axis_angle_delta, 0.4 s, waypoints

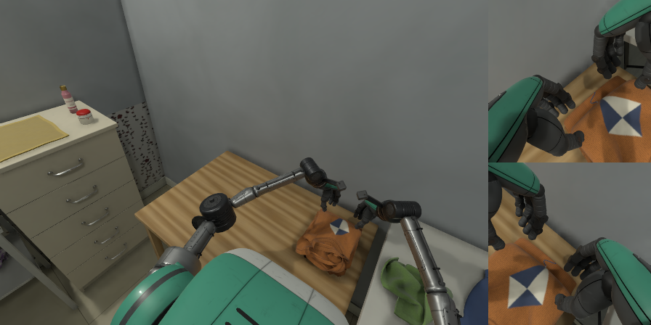R 722 -54 136, -11 20 -97, 96 27 -5, 36, tips 15 21 125, 21 72 125, 4 72 125, -13 73 122, -27 75 109. L 721 55 139, -9 -20 -97, -97 25 4, 36, tips 15 -21 124, 21 -73 125, 4 -72 125, -13 -73 121, -27 -75 110. Base. Camera 48 -37 812, 62 47 -63, 62 -79 3

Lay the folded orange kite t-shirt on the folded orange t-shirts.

right position: 0.8 0.1 -4.2; thumb: 0.0 0.0 0.0; index: 0.0 0.0 0.0; middle: 0.0 0.0 0.0; ring: 0.0 0.0 0.0; little: 0.0 0.0 0.0
left position: 0.8 -0.1 -4.2; rotation: -0.18 0.67 0.72 0.2; gripper: 3.6; thumb: 0.0 0.0 0.0; index: 0.0 0.0 0.0; middle: 0.0 0.0 0.1; ring: 0.0 0.0 0.0; little: 0.0 0.0 0.0
base: 0.0 0.0 0.0
